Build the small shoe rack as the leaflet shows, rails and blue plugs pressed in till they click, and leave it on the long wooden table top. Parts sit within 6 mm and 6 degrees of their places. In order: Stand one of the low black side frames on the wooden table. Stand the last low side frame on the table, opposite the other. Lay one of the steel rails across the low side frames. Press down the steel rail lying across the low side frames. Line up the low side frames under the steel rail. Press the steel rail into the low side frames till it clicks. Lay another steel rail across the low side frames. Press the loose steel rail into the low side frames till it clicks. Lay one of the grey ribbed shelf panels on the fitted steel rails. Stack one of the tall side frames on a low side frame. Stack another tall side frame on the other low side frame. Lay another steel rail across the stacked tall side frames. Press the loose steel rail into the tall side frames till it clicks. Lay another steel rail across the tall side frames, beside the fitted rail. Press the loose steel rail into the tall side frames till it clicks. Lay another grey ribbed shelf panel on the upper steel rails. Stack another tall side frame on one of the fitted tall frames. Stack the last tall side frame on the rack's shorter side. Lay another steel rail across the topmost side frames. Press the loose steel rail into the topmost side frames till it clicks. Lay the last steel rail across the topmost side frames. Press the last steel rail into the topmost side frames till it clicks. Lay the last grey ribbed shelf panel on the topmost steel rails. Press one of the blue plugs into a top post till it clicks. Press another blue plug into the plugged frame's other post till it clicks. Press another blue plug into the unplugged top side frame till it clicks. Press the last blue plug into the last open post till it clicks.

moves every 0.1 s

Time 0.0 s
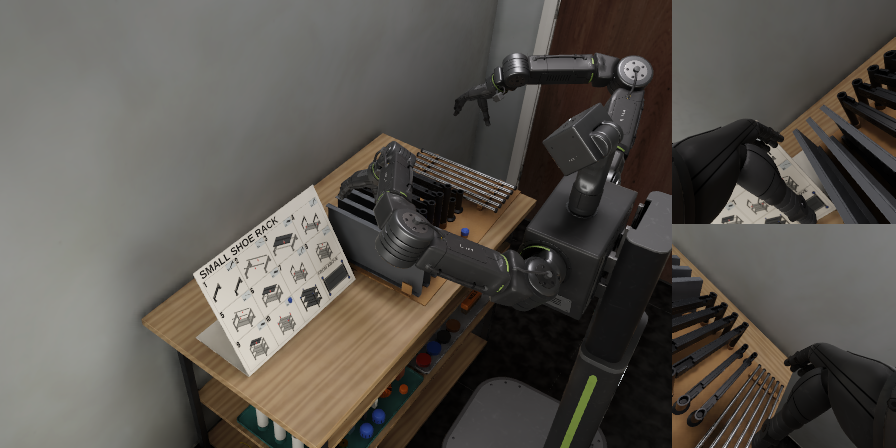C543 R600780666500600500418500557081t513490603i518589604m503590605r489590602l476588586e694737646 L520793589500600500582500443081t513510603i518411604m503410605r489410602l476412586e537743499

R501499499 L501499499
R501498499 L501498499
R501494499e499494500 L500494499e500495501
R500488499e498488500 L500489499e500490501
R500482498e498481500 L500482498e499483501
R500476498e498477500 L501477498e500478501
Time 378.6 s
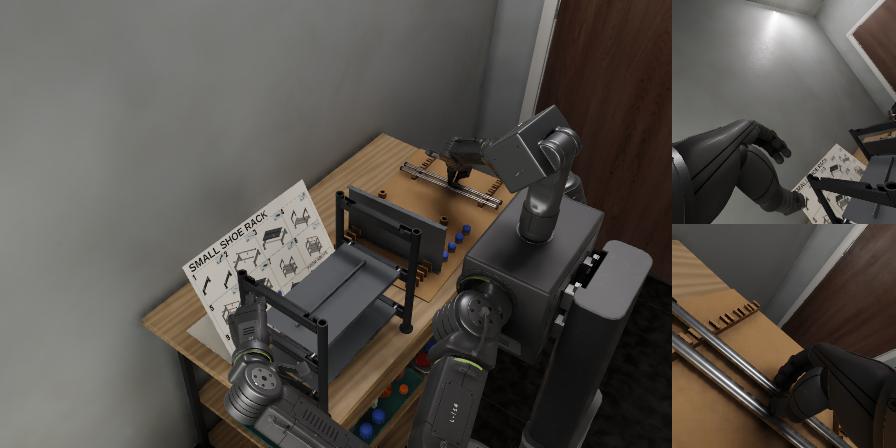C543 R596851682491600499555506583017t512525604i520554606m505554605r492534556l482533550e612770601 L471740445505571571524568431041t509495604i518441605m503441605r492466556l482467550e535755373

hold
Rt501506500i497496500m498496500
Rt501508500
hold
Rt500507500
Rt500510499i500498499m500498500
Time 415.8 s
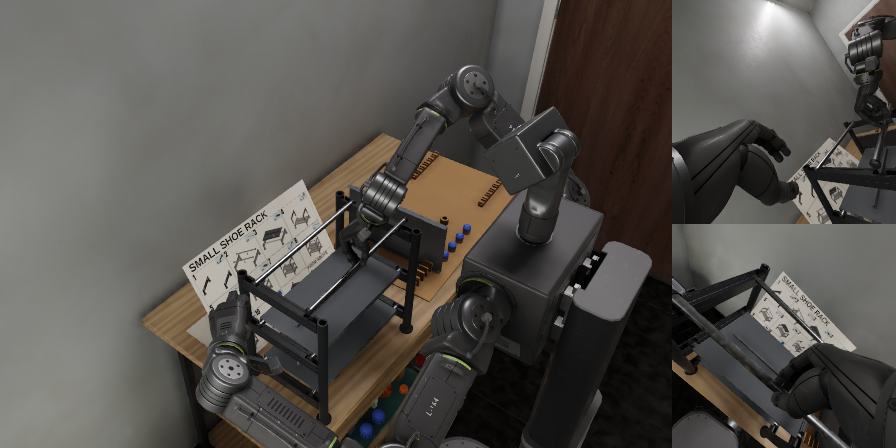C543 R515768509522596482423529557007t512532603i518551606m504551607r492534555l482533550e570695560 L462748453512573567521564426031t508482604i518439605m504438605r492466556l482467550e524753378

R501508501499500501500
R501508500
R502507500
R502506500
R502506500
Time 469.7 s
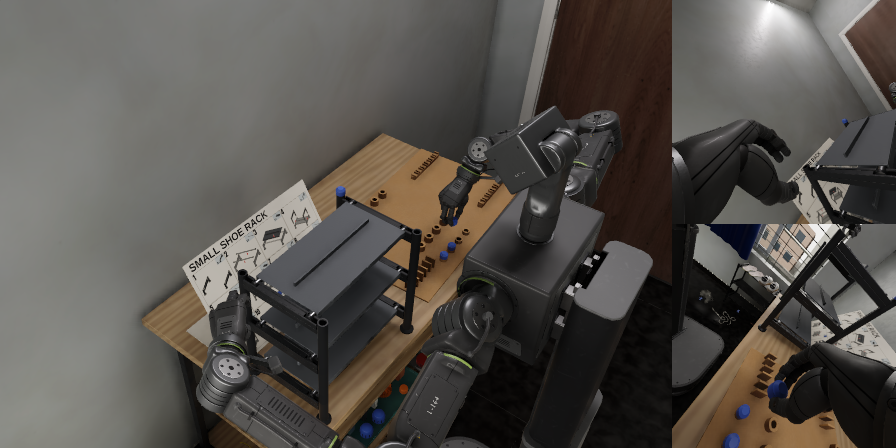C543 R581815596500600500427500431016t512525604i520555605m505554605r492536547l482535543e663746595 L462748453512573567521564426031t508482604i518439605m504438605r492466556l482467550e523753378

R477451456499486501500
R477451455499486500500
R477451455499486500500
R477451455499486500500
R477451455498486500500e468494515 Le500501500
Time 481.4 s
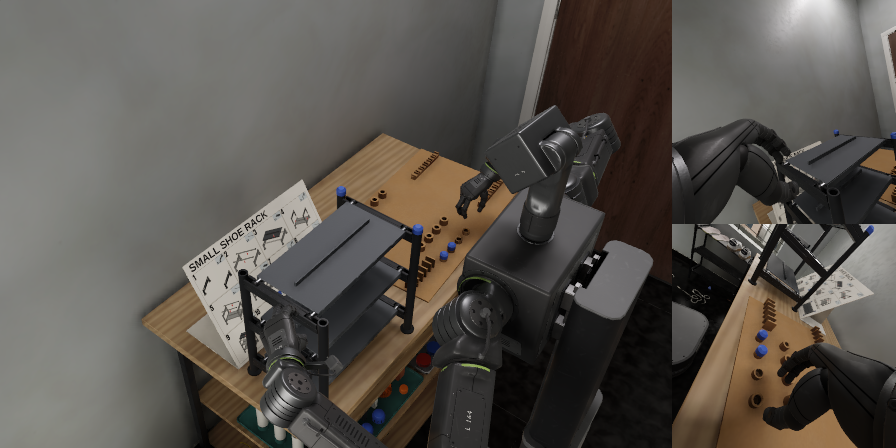C543 R601836628500600500409500458040t513513605i520566605m505565605r492534556l482533550e661748596 L486749449526567570550553431031t508482604i518439605m504438605r492466556l482467550e546762371

R500499499500500500500
hold
hold
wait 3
R499499498
hold
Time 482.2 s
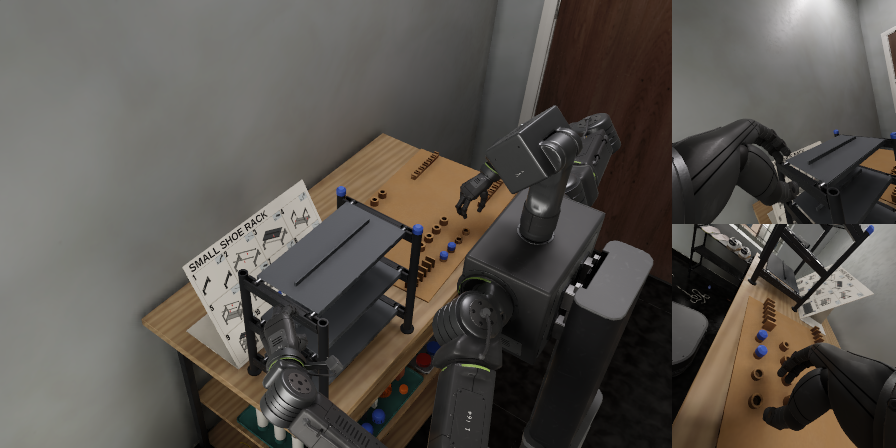C543 R601836627500600500409500458040t513513605i520566605m505565605r492534556l482533550e661748596 L486749449526567570550553431031t508482604i518439605m504438605r492466556l482467550e546762371

hold
hold
hold
R500500500 B500504500
B501517500
B502533499
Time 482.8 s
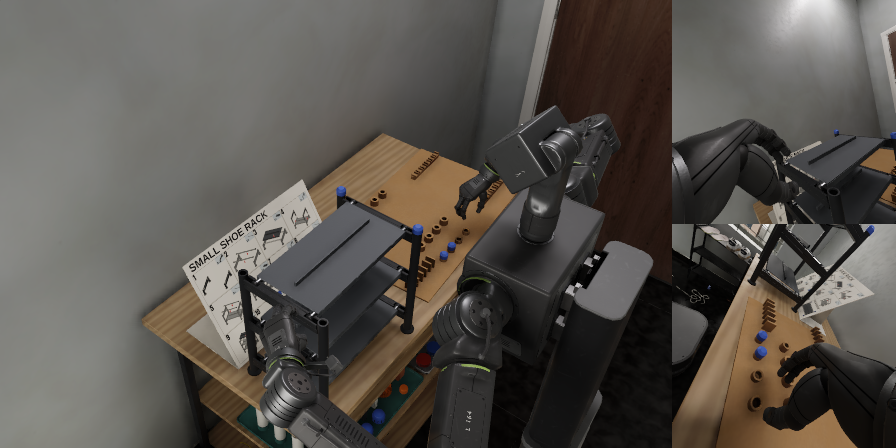C543 R600836626500600499409500458040t513513605i520566605m505565605r492534556l482533550e659748594 L486749448525567570550553431031t508482604i518439605m504438605r492466556l482467550e544762369

B503545498
B503549498
B503544499
B502531499
hold
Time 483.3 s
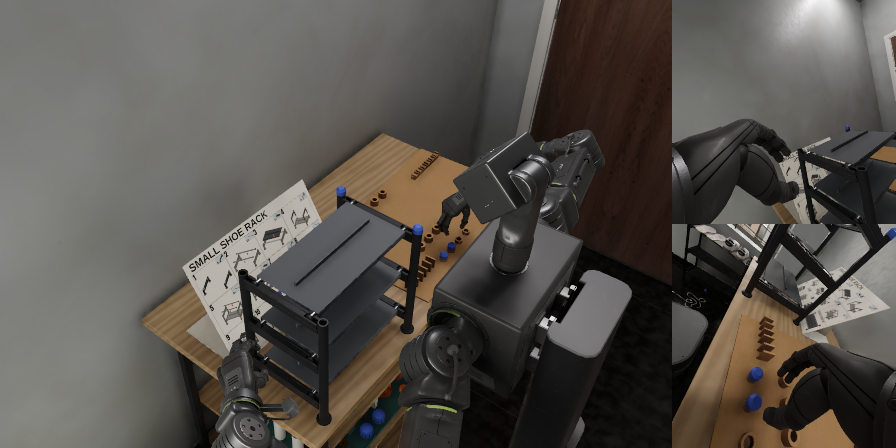C543 R585835607501600501409501459040t513513605i520566605m505565605r492534556l482533550e646749578 L469750429526566570550553432031t508482604i518439605m504438605r492466556l482467550e530762353

hold
hold
hold
hold
hold
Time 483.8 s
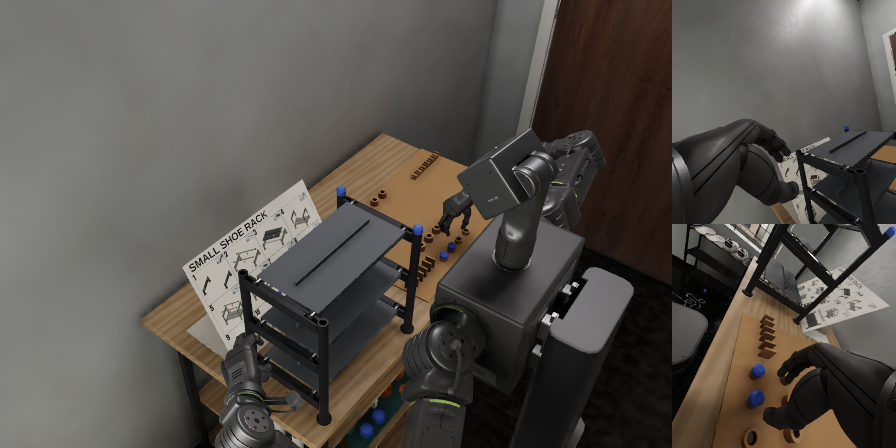C543 R587836609500600500409500459040t513513605i520566605m505565605r492534556l482533550e646748577 L471749431526567570550553431031t508482604i518439605m504438605r492466556l482467550e530762353

hold
hold
hold
hold
hold
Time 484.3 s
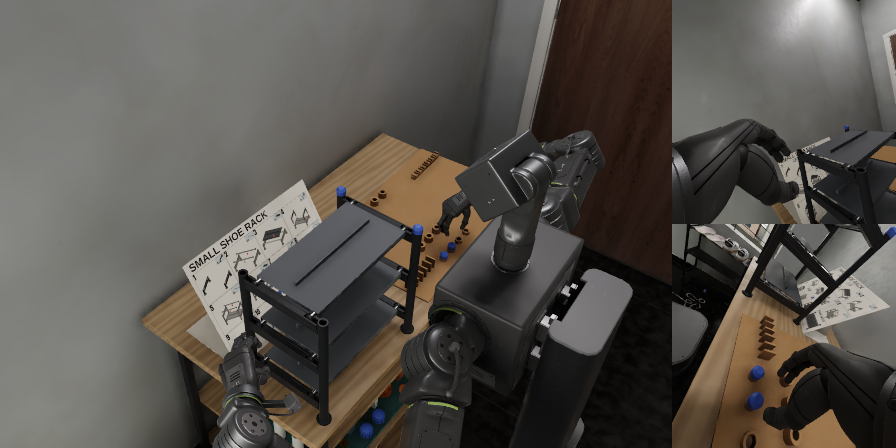C543 R586836609500600500409500459040t513513605i520566605m505565605r492534556l482533550e646748577 L471749431526567570550553431031t508482604i518439605m504438605r492466556l482467550e530762353

hold
R500511498500505500500
R500521498501510500500
R501521498501510500500
R501512499
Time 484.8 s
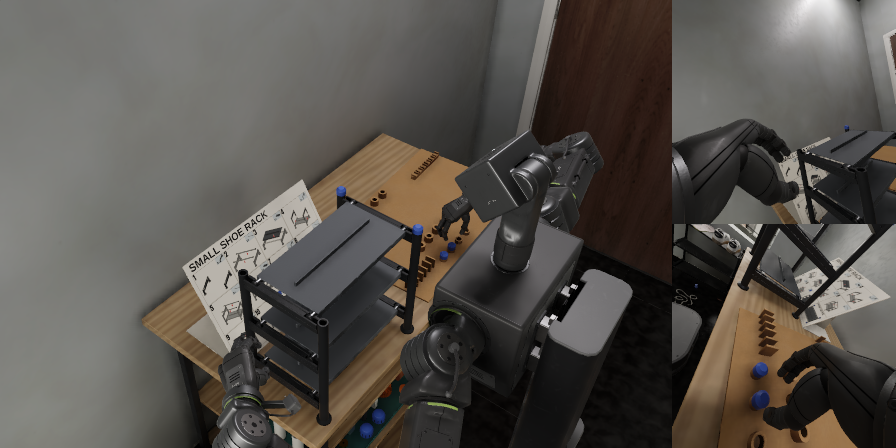C543 R586841608500600500406500466040t513513605i520566605m505565605r492534556l482533550e645750578 L470749431526567570550553431031t508482604i518439605m504438605r492466556l482467550e530762353

hold
hold
hold
R501506499
R501512500499501501500
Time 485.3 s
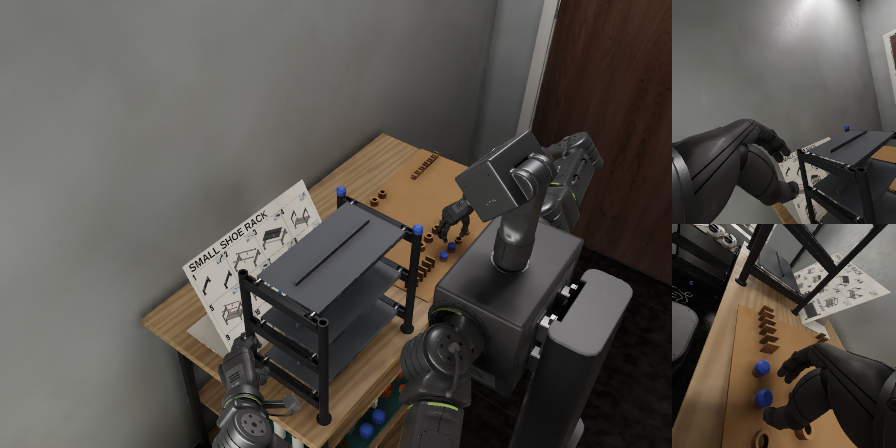C543 R586843608500600500405500468040t513513605i520566605m505565605r492534556l482533550e645750578 L470749431526567570550553431031t508482604i518439605m504438605r492466556l482467550e530762353

R501516500
R500515500
R500513499
R500511499
R501509499
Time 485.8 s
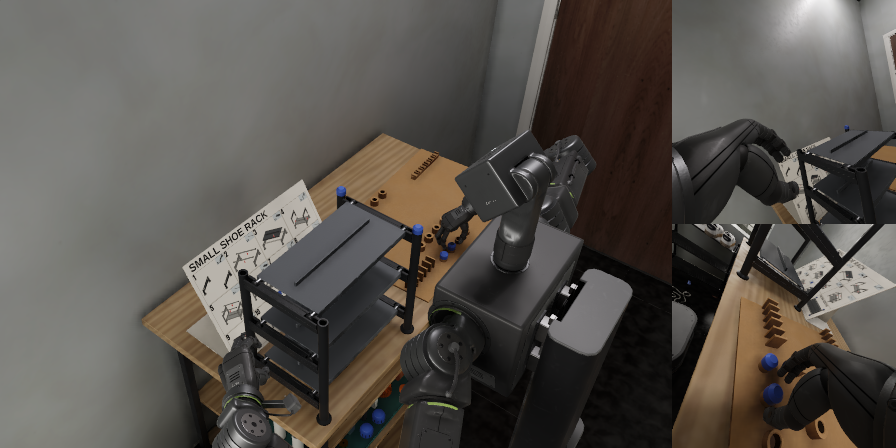C543 R586849608499600499405499469040t513513605i520566605m505565605r492534556l482533550e642753579 L470749431526567570550553431031t508482604i518439605m504438605r492466556l482467550e530762353

R501508499
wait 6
R501500500
hold
hold
hold
Rt500503500i500497500m500498500
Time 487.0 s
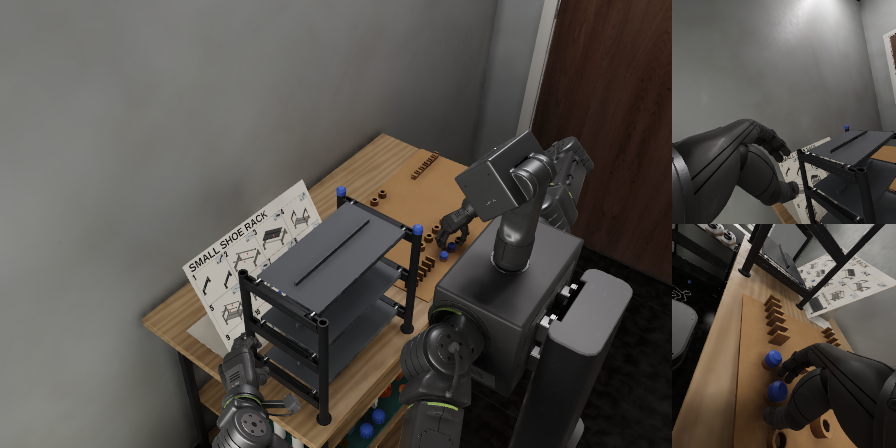C543 R586851608499600500405499469040t513513605i520566605m505565605r492534556l482533550e641755579 L470749431526567570550553431031t508482604i518439605m504438605r492466556l482467550e530762353

Rt500509500i500492500m500492500
Rt500512500i500488500m500488500
Rt500504500i500497500m500498500
Rt501518495i499491498m500492497r500500498l500500499
Rt500503500i500496500m500497500r499500500l500500501
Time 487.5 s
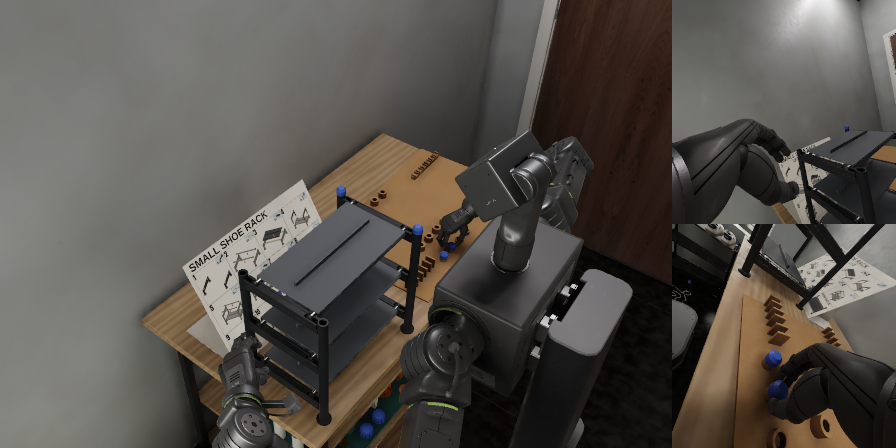C543 R586851608500600500405499469018t513525604i520556605m505556604r492534555l482533549e641755579 L470749431526567570550553431031t508482604i518439605m504438605r492466556l482467550e530762353

Rt501510498i499494499m500494499r500500499l501500500
Rt503524490i498486495m499488495r500500498l500500498
Rt505538478i497480491m499482491l501500498
Rt504533483i498483493m499485493r500500497l500500498
Rt504531485i498482494l501500498
